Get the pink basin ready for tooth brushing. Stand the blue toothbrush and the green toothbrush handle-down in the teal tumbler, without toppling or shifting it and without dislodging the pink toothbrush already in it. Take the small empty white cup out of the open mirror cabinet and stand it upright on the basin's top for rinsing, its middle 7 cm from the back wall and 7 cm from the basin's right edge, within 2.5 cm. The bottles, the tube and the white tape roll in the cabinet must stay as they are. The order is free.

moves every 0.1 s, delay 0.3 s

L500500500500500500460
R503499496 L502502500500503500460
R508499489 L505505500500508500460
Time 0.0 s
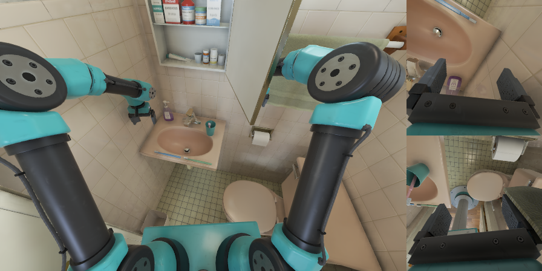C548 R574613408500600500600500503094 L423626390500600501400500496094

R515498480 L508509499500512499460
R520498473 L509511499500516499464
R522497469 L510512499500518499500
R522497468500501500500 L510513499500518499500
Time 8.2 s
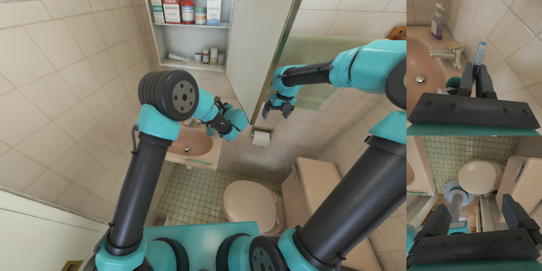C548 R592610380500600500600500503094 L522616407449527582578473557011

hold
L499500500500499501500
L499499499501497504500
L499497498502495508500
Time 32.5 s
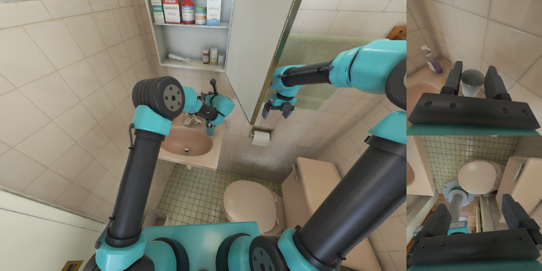C548 R592610380500600500600500503094 L508613435450518585587513548042

L526531500506482500500
L520536499506483501500
L512540499507483502500
L505546498506485502500
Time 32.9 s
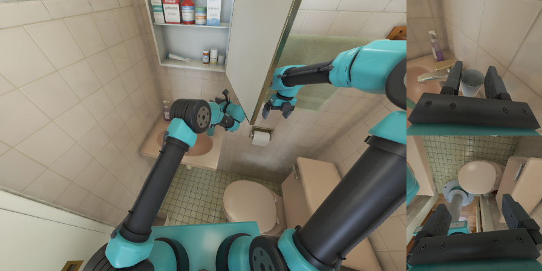C548 R592610380500600500600500503094 L521626435427508568569507572042

L501550496505487502500
L499545497504492501500
L499538498502497501500
L499529499
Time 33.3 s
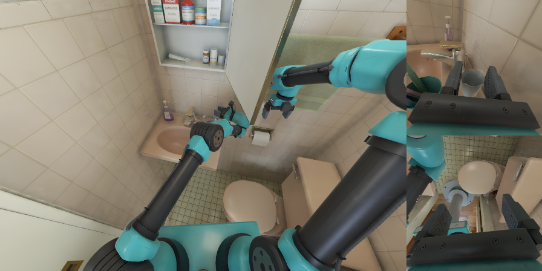C548 R592610380500600500600500503094 L525646434413501550550501587042

L500521500
L500510501
L500504500500500500500
hold
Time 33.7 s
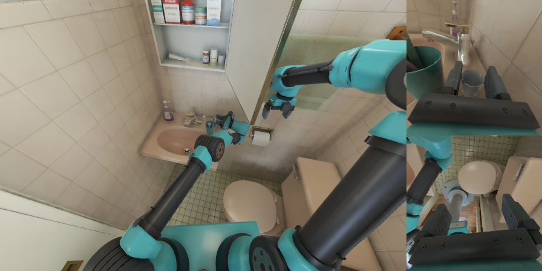C548 R592610380500600500600500503094 L524658434412500547547500588042

hold
hold
L500502500
L500504500
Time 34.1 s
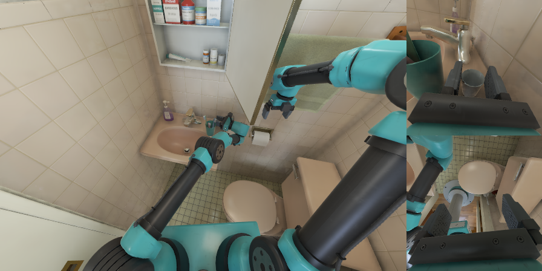C548 R592610380500600500600500503094 L524660434412500547547500588042

L500506500
L500505500
L500504500
L500504500
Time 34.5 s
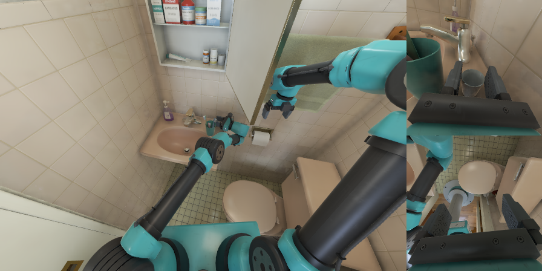C548 R592610380500600500600500503094 L524661434412500547547500588042

L500500500
hold
hold
hold
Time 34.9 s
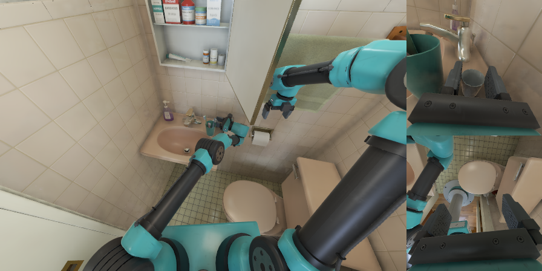C548 R592610380500600500600500503094 L524662434412500547547500588042

hold
hold
L500500500500500500515
hold
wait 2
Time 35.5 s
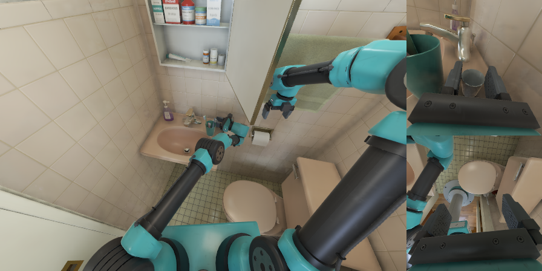C548 R592610380500600500600500503094 L524662434412500548548500588042

hold
hold
L504491498
L511481495
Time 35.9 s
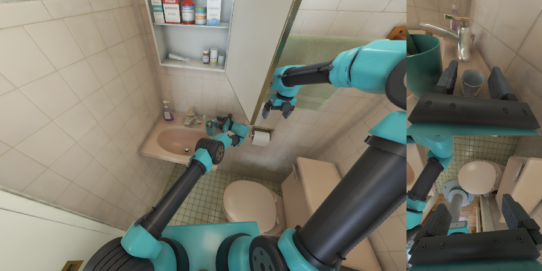C548 R592610380500600500600500503094 L524662434412500548548500588057

L519473490498501498500
L525472485497502497500
L532477481498502498500
L537488480498501499537
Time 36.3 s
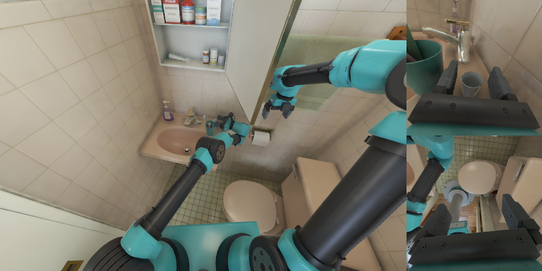C548 R592610380500600500600500503094 L528657432412500548548500588057

L535496482
L530501484501500500500
L523504488
L517504491501500500500
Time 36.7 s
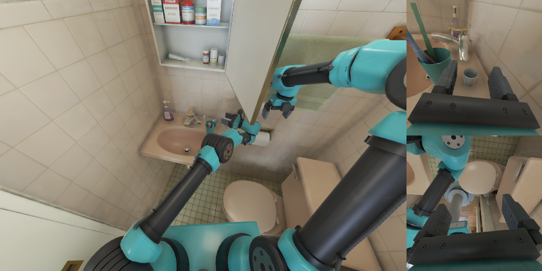C548 R592610380500600500600500503094 L540649425413504550550502587062

L509503495
L503501499501500500500
hold
hold
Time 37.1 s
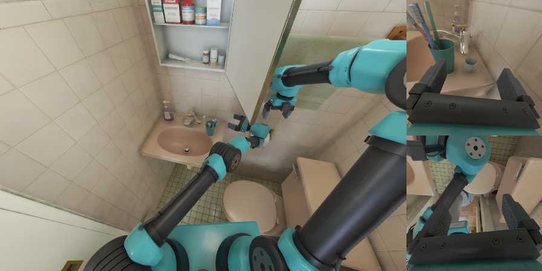C548 R592610380500600500600500503094 L550650420413504550550501587094

hold
hold
hold
hold
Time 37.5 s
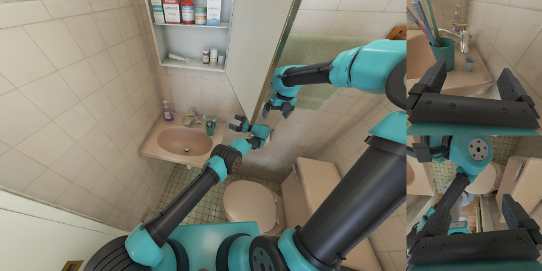C548 R592610380500600500600500503094 L551650419413504550550500587094

hold
hold
hold
hold
hold
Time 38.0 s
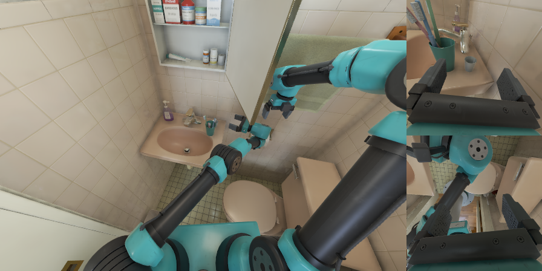C548 R592610380500600500600500503094 L551650419413504550550500587094

hold
hold
hold
hold
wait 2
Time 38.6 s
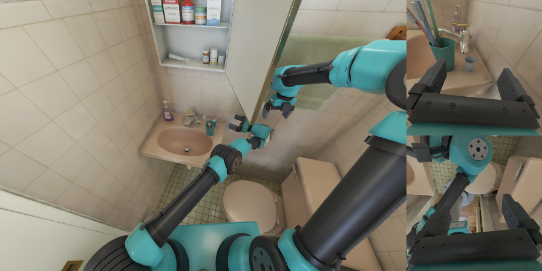C548 R592610380500600500600500503094 L551650419413504550550500587094

done
